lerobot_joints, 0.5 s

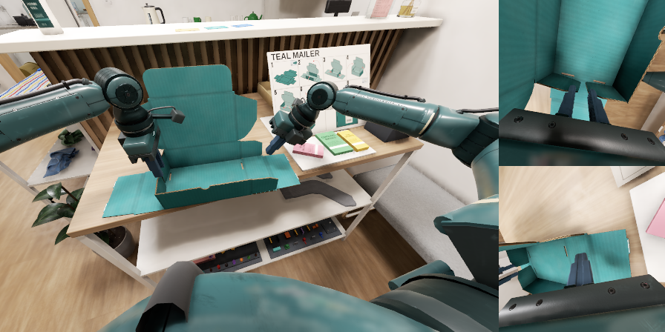R joints 79 62 -80 100 99 -62 44, 507 -224 878, 24 47 -85, -10 -86 -50, 0. L joints 93 26 -90 86 91 -91 -36, 507 95 896, 2 0 -100, -99 10 -2, 24. Torso joints 304. Base. Head -18 44. Camera 105 -25 1236, 69 -22 -69, -31 -95 0
{"right_j1.pos": 78.8, "right_j2.pos": 61.6, "right_j3.pos": -80.2, "right_j4.pos": 100.3, "right_j5.pos": 99.4, "right_j6.pos": -62.5, "right_j7.pos": 44.0, "right_grip.pos": 0, "left_j1.pos": 92.7, "left_j2.pos": 25.6, "left_j3.pos": -89.7, "left_j4.pos": 85.5, "left_j5.pos": 91.5, "left_j6.pos": -91.1, "left_j7.pos": -35.6, "left_grip.pos": 22, "t1.pos": 304.4, "forward.pos": 0.0, "left.pos": 0.0, "turn_left.pos": 0.0, "pan.pos": -18.0, "tilt.pos": 44.0}

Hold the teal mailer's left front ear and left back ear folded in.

{"right_j1.pos": 77.7, "right_j2.pos": 62.5, "right_j3.pos": -79.4, "right_j4.pos": 99.2, "right_j5.pos": 101.3, "right_j6.pos": -61.1, "right_j7.pos": 41.7, "right_grip.pos": 1, "left_j1.pos": 91.5, "left_j2.pos": 25.2, "left_j3.pos": -90.4, "left_j4.pos": 84.8, "left_j5.pos": 91.0, "left_j6.pos": -90.3, "left_j7.pos": -36.2, "left_grip.pos": 25, "t1.pos": 303.4, "forward.pos": 0.0, "left.pos": -0.1, "turn_left.pos": 0.0, "pan.pos": -18.0, "tilt.pos": 44.0}
